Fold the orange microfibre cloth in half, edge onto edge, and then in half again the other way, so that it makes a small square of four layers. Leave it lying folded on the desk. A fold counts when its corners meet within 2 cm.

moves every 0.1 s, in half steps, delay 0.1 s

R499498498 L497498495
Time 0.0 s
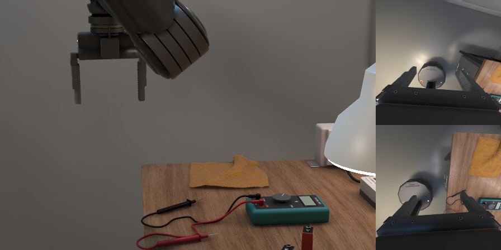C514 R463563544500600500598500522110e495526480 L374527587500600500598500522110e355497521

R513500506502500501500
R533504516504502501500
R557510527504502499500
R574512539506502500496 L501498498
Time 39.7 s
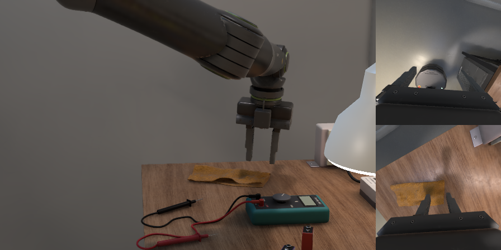C514 R540605570495600508597507477039e515532499 L374562587500600500598500522110e354532521

R499534496
R499522498
R499512498
R499506498
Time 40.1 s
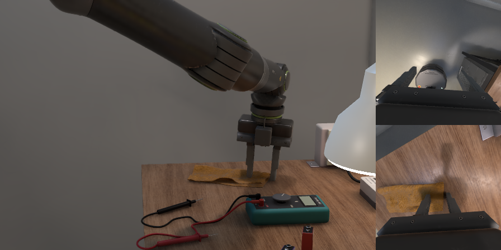C514 R540611570495600508597507477039e512535501 L374562587500600500598500522110e354532520

R499502498
hold
hold
R499502498502500501494
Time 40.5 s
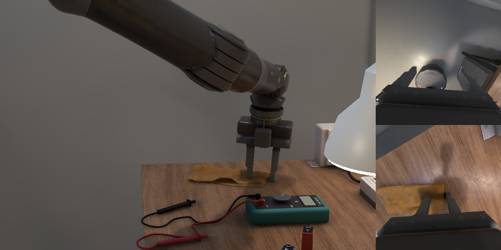C514 R540611570496600508597506477039e512536501 L374562587500600500598500522110e354532521

R496502499502500501488
hold
R492500500501502502485
R487500500
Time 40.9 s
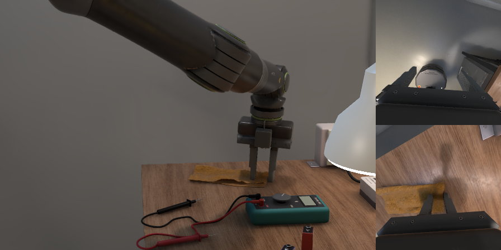C514 R540611570496600508597506476020e512536501 L374562587500600500598500522110e355532521

R487500500500500500490
R485500500500500500490
R490500499500500500497
R490500499
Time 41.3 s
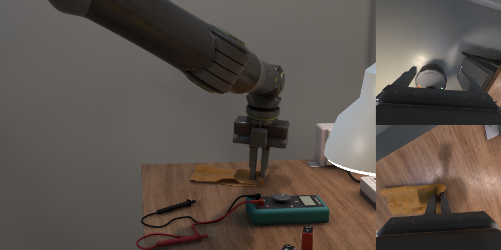C514 R537611570496600508597506477011e512536501 L374562587500600500598500522110e354532521

R490500499502500501495
R490500497
R492500498500500500500
R492500498
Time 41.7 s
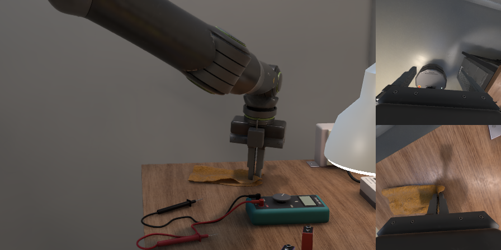C514 R536611571495600508597506477004e512537500 L374562587500600500598500522110e354532521

R492500498
hold
hold
hold
R495492496498500493500
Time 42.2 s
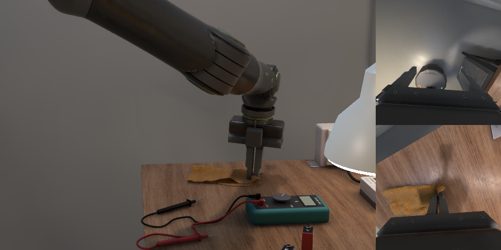C514 R535611571495600508597506477004e511537500 L374562587500600500598500522110e354532521

R494482498496500484500
R492474498494500477500
R490468499493500473500
R485468500494500471500
